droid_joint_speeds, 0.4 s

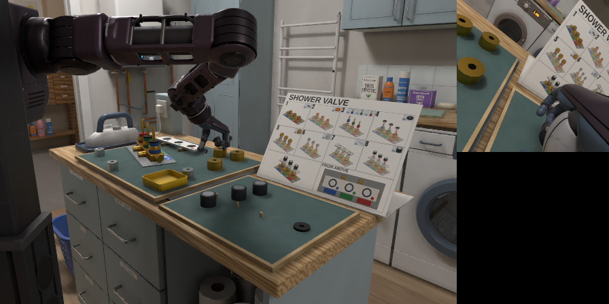R joints 71 105 -102 135 -148 74 -70, 283 -442 112, 1 0 -100, 47 -88 0, 30, tips 13 10 91, 13 69 91, 6 37 62, -8 34 56, -18 33 50. Torso joints 711. Base. Camera -652 -417 372, 96 -6 -27, -7 -100 0

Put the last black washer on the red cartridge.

[0.00, 0.48, -0.33, -0.18, -0.11, -0.35, 0.15, 0.62, 0.000, 0.000, 0.000, 0.000, 0.000, 0.000, 0.000, 0.000, 0.000, 0.000, 0.000, 0.000, 0.000, 0.000, 0.000, 0.002, 0.000, 0.000, 0.000]
